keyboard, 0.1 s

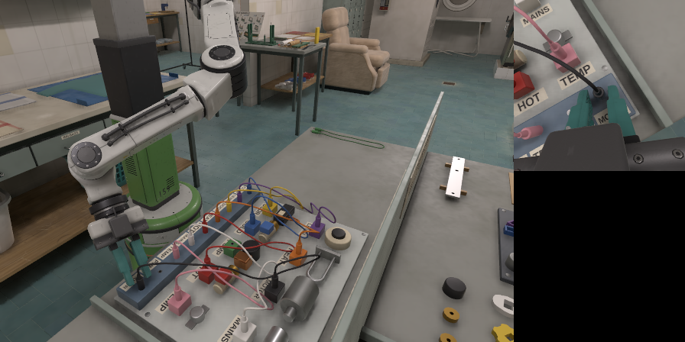R -229 476 427, 39 77 -50, -79 0 -61, 22. Base. Camera 535, 0 50 86, 100 1 0

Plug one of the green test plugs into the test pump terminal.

> a1 r7 w4
